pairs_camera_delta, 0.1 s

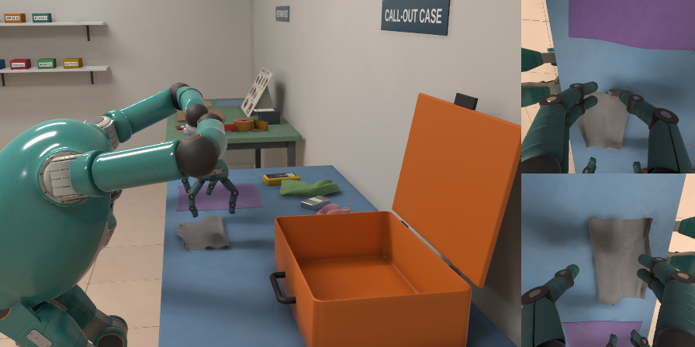R -131 100 1598, 1 96 26, -99 5 -13, 84, tips 0 -51 146, 12 50 147, -12 51 147. L -184 53 1771, 2 96 27, 99 -6 14, 30, tips 0 24 145, 12 -23 147, -12 -23 147. Base. Camera 1419, -1 -96 -27

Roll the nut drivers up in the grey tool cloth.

R: position x=-1 y=+6 z=+13 rotation rx=+0.0 ry=+0.1 rz=-0.1 grip=-5 thumb thumb_x=+0 thumb_y=+4 thumb_z=+0 index index_x=+0 index_y=-2 index_z=+0 middle middle_x=+0 middle_y=-3 middle_z=+0 | L: position x=+0 y=+0 z=+0 grip=-1 thumb thumb_x=+0 thumb_y=+0 thumb_z=+0 index index_x=+0 index_y=+0 index_z=+0 middle middle_x=+0 middle_y=+0 middle_z=+0 | base forward=+0 left=+0 turn_left=+0.0
